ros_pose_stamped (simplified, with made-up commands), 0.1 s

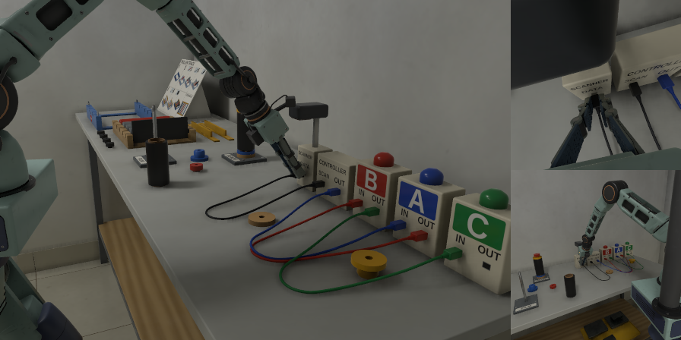R 646 318 907, 56 15 -82, 26 -96 1, 16. Base. Camera 330 -764 1244, 18 94 -29, 98 -19 0
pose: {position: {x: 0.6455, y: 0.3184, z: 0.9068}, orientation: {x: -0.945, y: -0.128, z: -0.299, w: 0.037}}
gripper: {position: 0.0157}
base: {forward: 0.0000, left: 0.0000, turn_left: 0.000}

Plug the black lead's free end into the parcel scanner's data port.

pose: {position: {x: 0.6530, y: 0.3200, z: 0.9058}, orientation: {x: -0.942, y: -0.127, z: -0.308, w: 0.038}}
gripper: {position: 0.0003}
base: {forward: 0.0001, left: 0.0000, turn_left: 0.000}
